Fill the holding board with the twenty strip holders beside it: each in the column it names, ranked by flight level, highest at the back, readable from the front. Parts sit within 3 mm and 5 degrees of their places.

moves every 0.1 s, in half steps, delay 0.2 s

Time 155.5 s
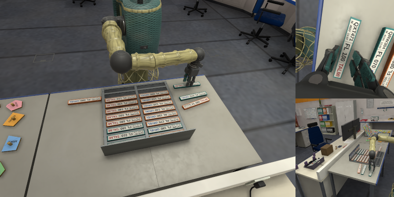C550 R580695455501600501520501402042e468624412

R500514500
R500508500
R500504500500500500481
hold
hold
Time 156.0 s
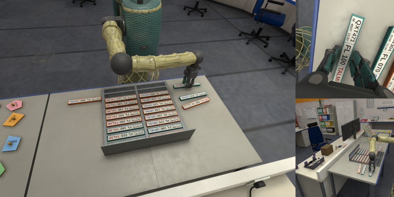C550 R580700456501600501520501402042e468627412

hold
R500498500
R500490500
R500480500500500500490
R491460500e491484500
R480444496e472472497
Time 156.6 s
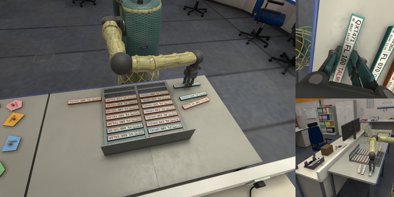C550 R580699455501600501520501402030e468626412

R454444489e449468493
R429454485e424474489
R405472479e401488486
R387488474e382498487
R376498472e370502492
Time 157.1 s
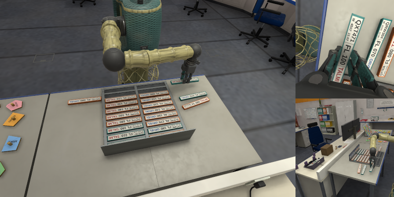C550 R570687453502600501520501402029e457619411

R372502472e368504500
R372500472e366504508
R374500473501498503500e363504515
R375500471e361508523
R373502471e362508533
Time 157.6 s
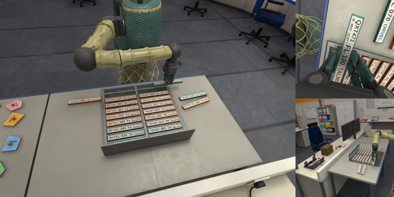C550 R537685445502600501520500402029e421620409

R373502471e357510542
R372500472e359512552
R374500473e363510561
R375502471e367510570
R376504472e371520576
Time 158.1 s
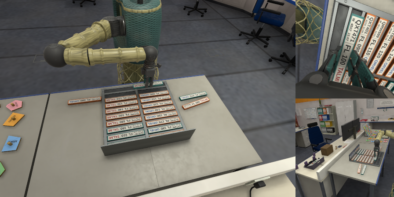C550 R506685438502600501521500402029e382622419

R381504473e380522581
R394512477e398522577
R411522480
R433524485
R456522490
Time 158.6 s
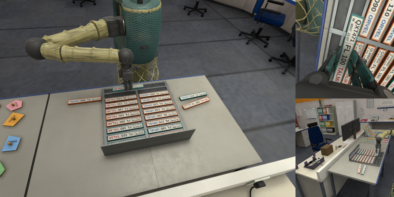C550 R470686430502600501521500402029e349627440

R475516496500498500500
R488508496
hold
hold
R502500501
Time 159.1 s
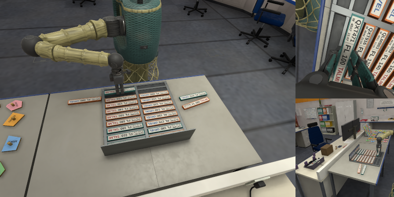C550 R458691427502600501522500402029e339630449

hold
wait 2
R502508501
R502518501
R500524500
R500524500
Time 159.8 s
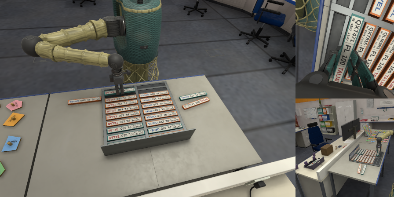C550 R458693427502600501522500402029e340630449

R500518500
R502512501
R502508501
R502504501500500500510e500508500
R500500500500500500504e503508499
